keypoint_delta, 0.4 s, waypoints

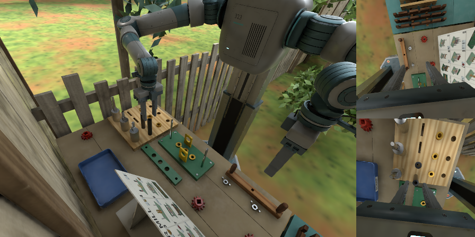R -97 547 632, 0 100 0, 74 0 68, 47. L 320 388 273, 0 100 1, -74 0 -68, 70. Base. Camera 683, 6 66 75, 100 -9 0

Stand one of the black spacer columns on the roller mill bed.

R500543500 L500500500 B500500500
